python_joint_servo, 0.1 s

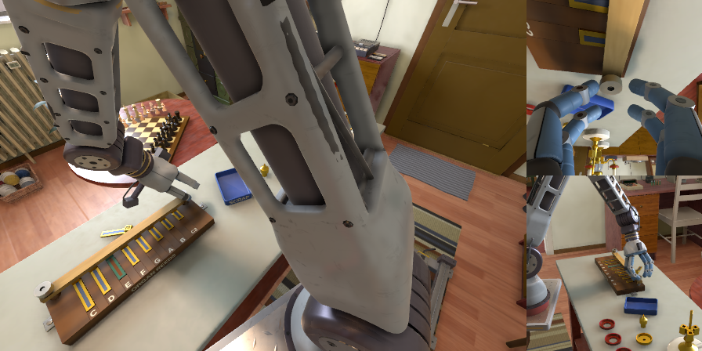R joints -30 25 122 -42 43 36, 761 121 74, 21 -41 -89, 88 47 0, 35, tips 19 -25 147, 18 26 147, -18 25 146, -18 -25 146. Torso joints 299. Base. Camera 312 147 514, 60 -37 -71, -53 -85 0
arm.servo_j([-0.516, 0.432, 2.126, -0.741, 0.752, 0.623])
arm.gripper.move(0.035)
arm.move_thumb(0.019, -0.025, 0.147)
arm.move_index(0.018, 0.026, 0.147)
arm.move_middle(-0.018, 0.025, 0.146)
arm.move_ring(-0.018, -0.025, 0.146)
torso.move(0.299)
base.move(0.000, 0.000, 0.000)

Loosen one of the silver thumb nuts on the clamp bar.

arm.servo_j([-0.494, 0.457, 2.082, -0.735, 0.758, 0.591])
